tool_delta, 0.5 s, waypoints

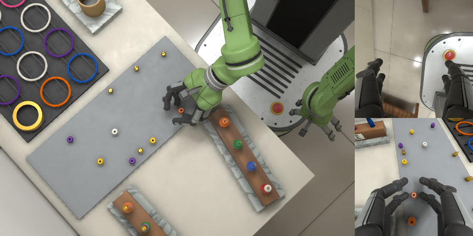R -5 1324 210, -54 77 -34, -52 0 85, 22, tips 18 -19 147, 18 19 147, -18 19 146, -18 -19 147. L 427 1753 246, 18 98 -11, -79 20 57, 126, tips 18 74 147, 18 -74 147, -18 -74 147, -18 74 147. Base. Camera 2146, 0 99 14, 100 0 0

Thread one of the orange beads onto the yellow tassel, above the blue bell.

R495500506500500500499t500500500i500500500m500500500r500500500 L500500500 B500500500
